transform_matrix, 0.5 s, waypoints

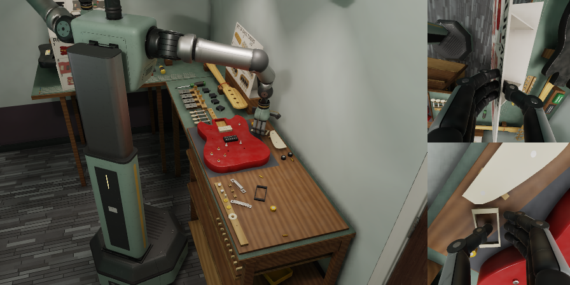R 395 -578 33, -2 0 -100, -99 10 2, 19, tips 0 -20 144, 23 17 146, 0 17 147, -23 17 147. L 434 413 402, 5 5 -100, 72 69 8, 0, tips 0 9 144, 23 -6 146, 0 -6 146, -23 -6 146. Base. Camera -1223 -852 1122, 77 25 -59, 33 -94 2
right matrix: -0.102 -0.995 -0.016 0.395 -0.995 0.102 0.000 -0.578 0.002 0.016 -1.000 0.033; gripper: 0.019; thumb: 0.000 -0.020 0.144; index: 0.023 0.017 0.146; middle: 0.000 0.017 0.147; ring: -0.023 0.017 0.147
left matrix: -0.697 0.715 0.055 0.434 0.717 0.695 0.052 0.413 -0.001 0.076 -0.997 0.402; gripper: 0.000; thumb: 0.000 0.009 0.144; index: 0.023 -0.006 0.146; middle: 0.000 -0.006 0.146; ring: -0.023 -0.006 0.146
base: 0.000 0.000 0.000

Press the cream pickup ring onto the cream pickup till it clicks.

right matrix: -0.102 -0.995 -0.015 0.396 -0.995 0.102 0.000 -0.580 0.002 0.015 -1.000 0.104; gripper: 0.018; thumb: 0.000 -0.020 0.145; index: 0.023 0.017 0.147
left matrix: -0.697 0.715 0.056 0.433 0.717 0.695 0.053 0.413 -0.001 0.077 -0.997 0.403; thumb: 0.000 -0.012 0.132; index: 0.023 0.008 0.138; middle: 0.000 0.008 0.139; ring: -0.023 0.008 0.139
